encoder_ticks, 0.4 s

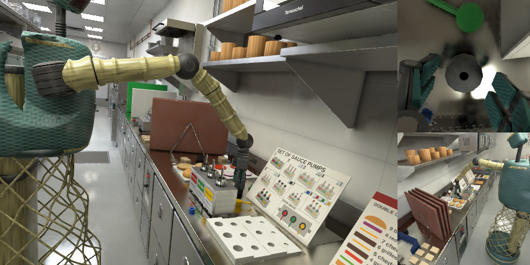R joints 106 -3 2 64 -1 -42 23, 928 -174 50, 0 1 -100, -33 -94 -1, 74. Torso joints 833. Base. Camera 294 -1322 544, 31 93 -19, 95 -29 11
3258,2019,2065,2777,2041,1567,2305,74,833,0,0,2048

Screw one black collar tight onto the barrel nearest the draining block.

3233,2020,2068,2758,2035,1575,2288,75,833,0,0,2048
